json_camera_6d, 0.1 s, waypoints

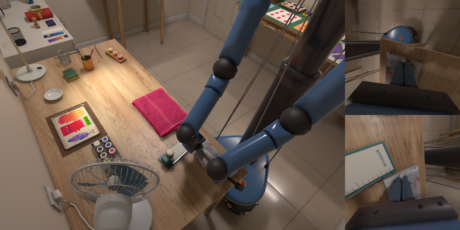R 132 155 1026, 36 34 87, 73 -68 -3, 7. L 238 270 935, 36 34 87, -73 68 4, 7. Base. Camera 1656, 5 -64 -76
{"right": {"position": [0.132, 0.155, 1.026], "rotation": [-0.584, -0.647, 0.490, 0.729, -0.683, -0.033], "gripper": 0.007}, "left": {"position": [0.238, 0.270, 0.935], "rotation": [0.578, 0.647, -0.497, -0.731, 0.681, 0.038], "gripper": 0.007}, "base": [0.000, 0.000, 0.000]}

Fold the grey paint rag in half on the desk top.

{"right": {"position": [0.131, 0.156, 1.025], "rotation": [-0.584, -0.647, 0.490, 0.729, -0.683, -0.033], "gripper": 0.006}, "left": {"position": [0.237, 0.272, 0.933], "rotation": [0.577, 0.647, -0.498, -0.733, 0.679, 0.033], "gripper": 0.006}, "base": [0.000, 0.000, 0.001]}
